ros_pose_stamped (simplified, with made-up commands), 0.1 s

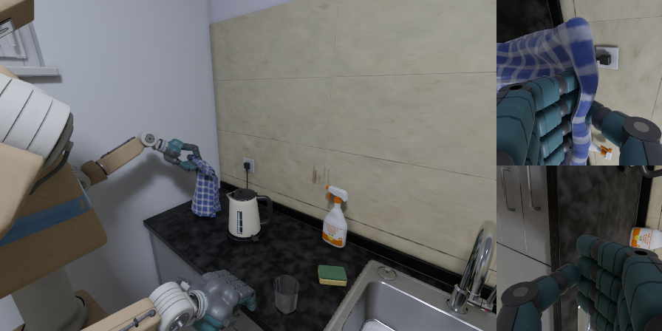R 332 -313 919, 76 -1 -65, 65 -9 76, 0, tips 0 -12 179, 43 7 183, 14 7 183, -14 7 183, -43 7 183. L 731 248 1127, 77 -31 -56, 52 -21 83, 0, tips 0 14 177, 43 -8 183, 14 -8 183, -14 -8 183, -43 -8 183. Camera -59 -652 1515, 76 55 -34, 58 -81 -3
right_pose: {position: {x: 0.3318, y: -0.3133, z: 0.9193}, orientation: {x: 0.671, y: 0.612, z: 0.308, w: 0.285}}
right_gripper: {position: 0.0000}
right_thumb: {thumb_x: 0.0000, thumb_y: -0.0124, thumb_z: 0.1788}
right_index: {index_x: 0.0427, index_y: 0.0074, index_z: 0.1834}
right_middle: {middle_x: 0.0142, middle_y: 0.0074, middle_z: 0.1834}
right_ring: {ring_x: -0.0142, ring_y: 0.0074, ring_z: 0.1834}
right_little: {little_x: -0.0427, little_y: 0.0074, little_z: 0.1834}
left_pose: {position: {x: 0.7306, y: 0.2479, z: 1.1267}, orientation: {x: 0.731, y: 0.497, z: 0.261, w: 0.388}}
left_gripper: {position: 0.0000}
left_thumb: {thumb_x: 0.0000, thumb_y: 0.0137, thumb_z: 0.1768}
left_index: {index_x: 0.0427, index_y: -0.0079, index_z: 0.1826}
left_middle: {middle_x: 0.0142, middle_y: -0.0080, middle_z: 0.1826}
left_ring: {ring_x: -0.0142, ring_y: -0.0080, ring_z: 0.1826}
left_little: {little_x: -0.0427, little_y: -0.0079, little_z: 0.1825}

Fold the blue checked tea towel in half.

right_pose: {position: {x: 0.3318, y: -0.3134, z: 0.9192}, orientation: {x: 0.670, y: 0.612, z: 0.309, w: 0.284}}
right_thumb: {thumb_x: 0.0000, thumb_y: 0.0026, thumb_z: 0.1713}
right_index: {index_x: 0.0427, index_y: -0.0006, index_z: 0.1804}
right_middle: {middle_x: 0.0142, middle_y: 0.0019, middle_z: 0.1804}
right_ring: {ring_x: -0.0142, ring_y: 0.0019, ring_z: 0.1804}
right_little: {little_x: -0.0427, little_y: -0.0006, little_z: 0.1804}
left_pose: {position: {x: 0.7726, y: 0.2350, z: 1.1230}, orientation: {x: 0.722, y: 0.503, z: 0.272, w: 0.389}}
left_thumb: {thumb_x: 0.0000, thumb_y: -0.0043, thumb_z: 0.1686}
left_index: {index_x: 0.0427, index_y: 0.0020, index_z: 0.1786}
left_middle: {middle_x: 0.0142, middle_y: 0.0015, middle_z: 0.1785}
left_ring: {ring_x: -0.0142, ring_y: 0.0014, ring_z: 0.1785}
left_little: {little_x: -0.0427, little_y: 0.0009, little_z: 0.1791}
